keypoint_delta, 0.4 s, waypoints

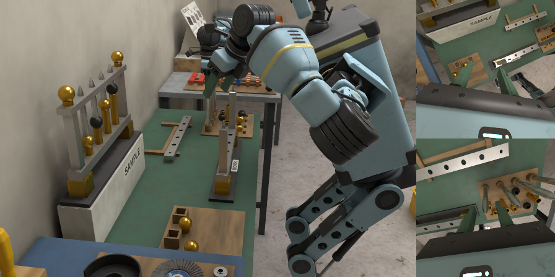R 4 518 1552, 0 100 0, 14 0 99, 43. L 23 323 947, -36 86 35, 68 0 73, 56. Base. Camera 718, 0 44 90, 100 0 0

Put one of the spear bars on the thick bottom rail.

R500550500501499499499499499 L500500500500500500500500500 B500500500
